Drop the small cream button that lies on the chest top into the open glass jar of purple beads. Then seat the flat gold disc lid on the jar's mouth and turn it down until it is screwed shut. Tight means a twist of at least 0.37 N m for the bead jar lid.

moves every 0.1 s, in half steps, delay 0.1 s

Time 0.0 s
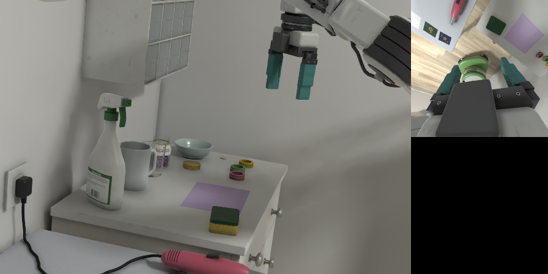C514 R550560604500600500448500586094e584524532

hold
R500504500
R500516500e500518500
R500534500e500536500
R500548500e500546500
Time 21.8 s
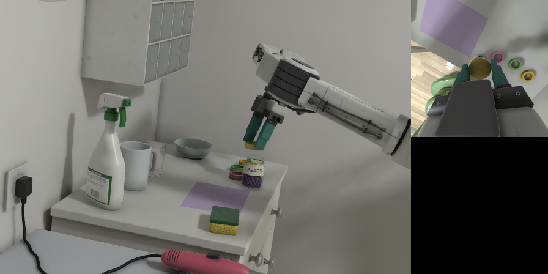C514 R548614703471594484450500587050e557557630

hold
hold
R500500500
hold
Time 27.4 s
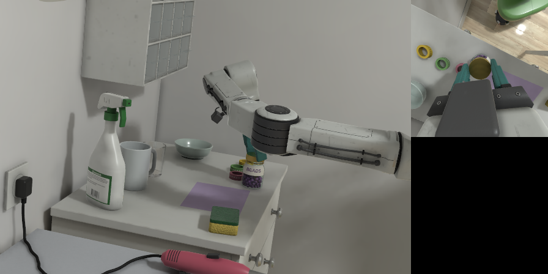C514 R550622703531594512536500407050e548582617

R500498500500500500500
hold
hold
R500498500
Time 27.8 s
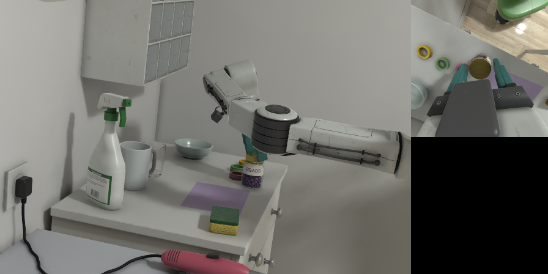C514 R550622703531594512536500407062e548582617

R500482500500498500500
R500468500498494504464
R498476500491482515500
R496494500486468527500
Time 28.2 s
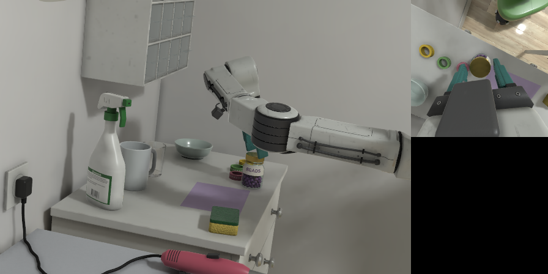C514 R550618703529595512539500408062e549578617

R496506498483460532500
R496506496481460530500e509452513
R498506498482468524500
R498504500487478515500
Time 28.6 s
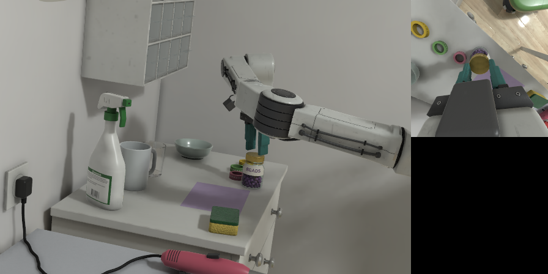C514 R549619703505600504563500422034e550570619

R500508500493488507500
R500512500
R500518500
R500522500500504500500
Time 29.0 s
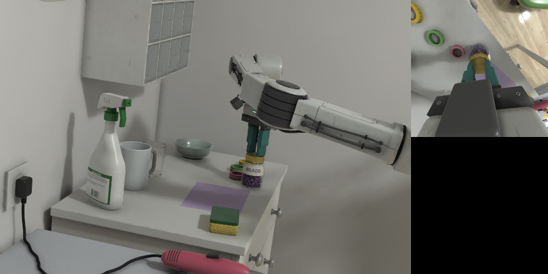C514 R549621703500600500569500427026e551569621

R500524500500524500500
R500524500500550500500
R500524500500576500500e498512498
R500524500500590500500e498512498
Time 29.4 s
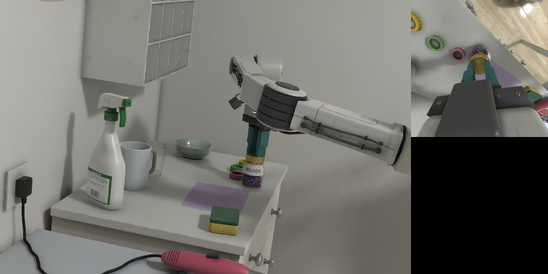C514 R549621703500600500550500413026e550570621

R500524500500584500500e498514498
R500524500500568500500
R500524500500540500500
R500524500500516498500
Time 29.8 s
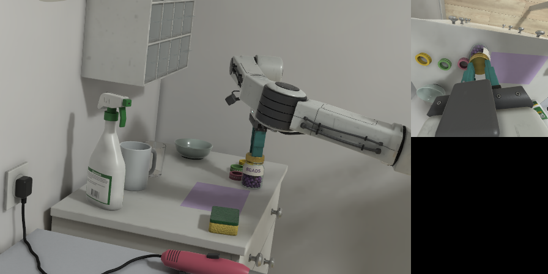C514 R549621703499600500499500400026e550570621

hold
hold
hold
R500524500500502500500
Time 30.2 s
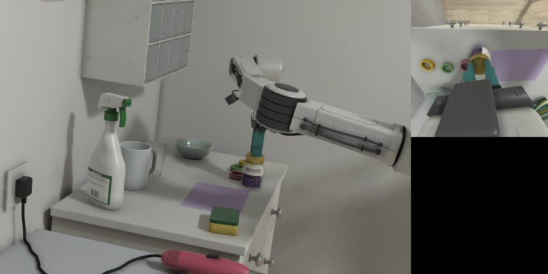C514 R549621703500600500496500400026e550571621

hold
hold
hold
hold
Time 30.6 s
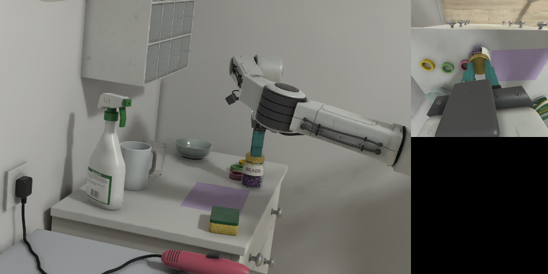C514 R549621703500600500496500400026e550571621

hold
R500524500500502500500
R500526500500514500500
R500528500500528500500
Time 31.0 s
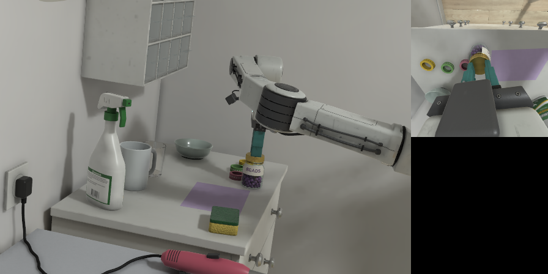C514 R549621703500600500495500400026e550571621

R500530500500540498500
R500532500500548498500
R500534500500554500500e498514498
R500534500500554500500
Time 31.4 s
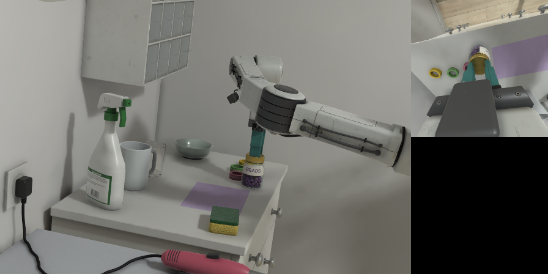C514 R549621703500600500466500406026e550571621

R500534500498554500500
R498534498498556500500
R498534498500556500500
R498534498500554498500e496520498
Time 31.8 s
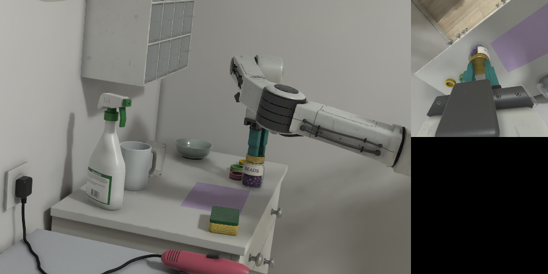C514 R549621703500600500433500425026e550572621

R498534496498546500500e498512496
R498534498498536500500
R500534498498522500500
hold
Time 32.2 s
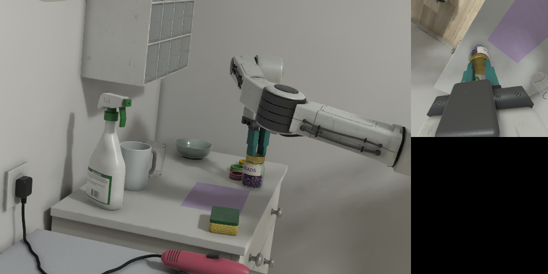C514 R549621703500600500415500447026e550572621

hold
hold
R498536496500508498500
R498540496500512498500
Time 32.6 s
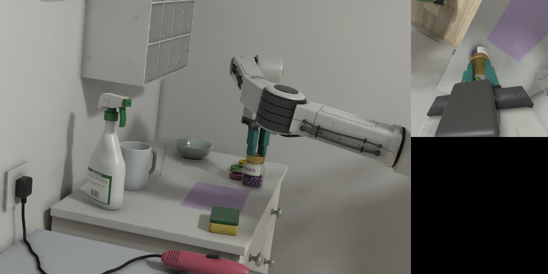C514 R549621703500600500414500448026e550572621

R498542496498516500500
R498542498498520500500
R498542498498522500500
R498542498498520500500
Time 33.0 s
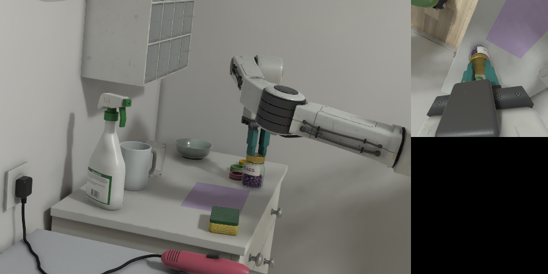C514 R549621703500600500409500458026e550572621

R498542496500514500500
hold
hold
hold
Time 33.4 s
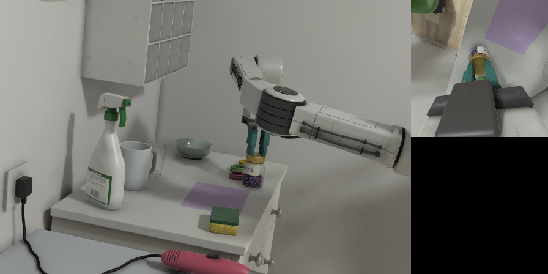C514 R549621703500600501407500464026e550573621

hold
hold
hold
hold
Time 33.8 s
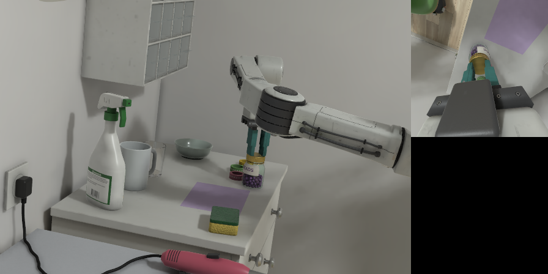C514 R549621703500600501407500464026e550572621

hold
hold
R498538496
R498522496
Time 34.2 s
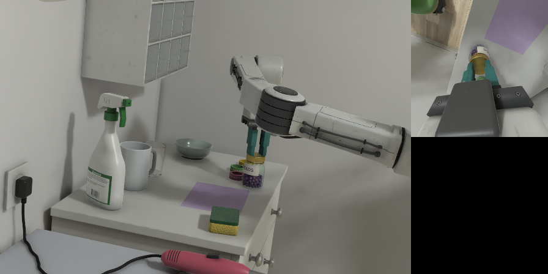C514 R549621703500600501407500464026e550572621

R498500496498502500540
R501474494498502500540e502482500
R507448493500502500540e504466496
R523434488500502500540e503464490
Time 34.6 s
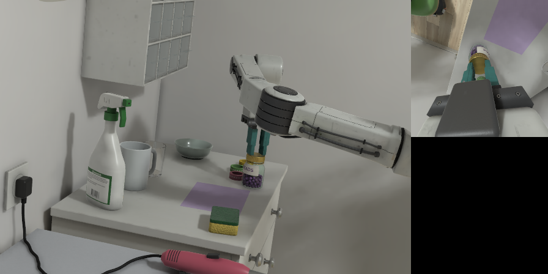C514 R549617702500600500406500465029e551569621

R536436479500500500540e503464484
R536448479500500500540
R529460483500500500540
R515478491500500498533
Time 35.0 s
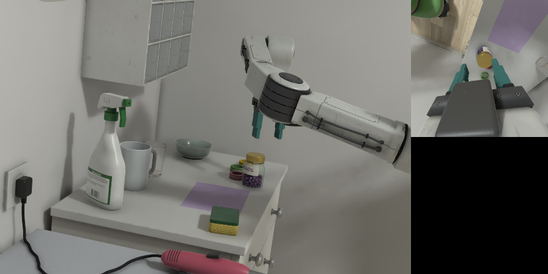C514 R556605699499600500406500465065e551563618

hold
R500502500
hold
hold
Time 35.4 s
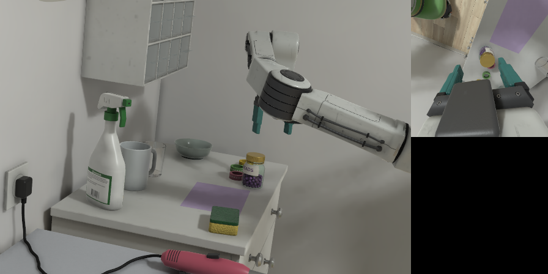C514 R557603698500600500406500465092e551563617

hold
hold
hold
hold
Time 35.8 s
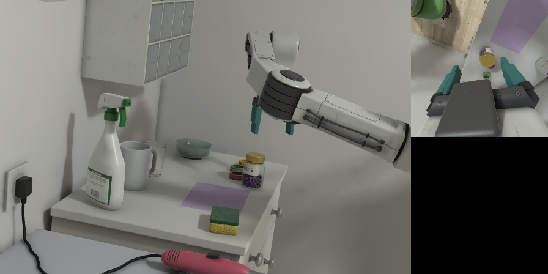C514 R557603698500600500406500465094e551563617

hold
hold
hold
hold
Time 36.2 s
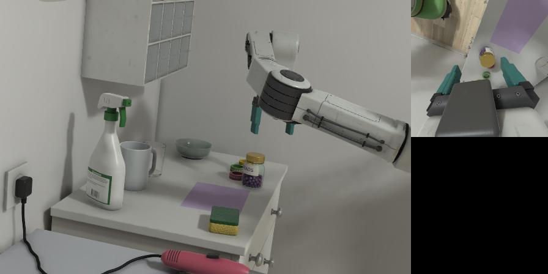C514 R557604698500600500406500465094e551563617

hold
hold
hold
hold
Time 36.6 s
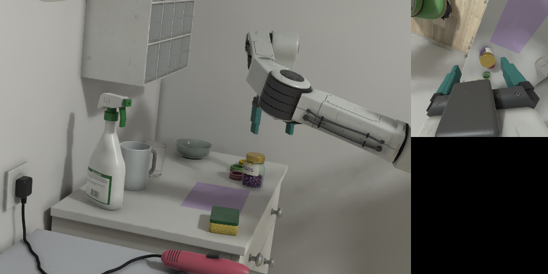C514 R557604698500600500406500465094e551563617

done
